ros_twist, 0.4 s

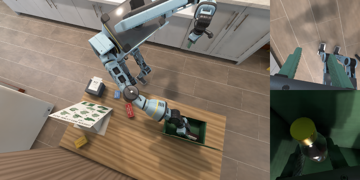R 830 -174 833, 75 9 -66, -42 83 -36, 42. L 389 307 973, 0 -1 -100, -1 -100 1, 50. Base. Camera 634 -411 1771, -31 18 -94, 66 75 -7

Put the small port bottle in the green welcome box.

right_twist: {linear: {x: 0.001, y: 0.001, z: -0.006}, angular: {x: 0.00, y: 0.00, z: 0.00}}
right_gripper: {position: 0.056}
left_twist: {linear: {x: 0.000, y: 0.000, z: 0.000}, angular: {x: 0.00, y: 0.00, z: 0.00}}
left_gripper: {position: 0.050}
cmd_vel: {linear: {x: 0.000, y: 0.000}, angular: {z: 0.000}}
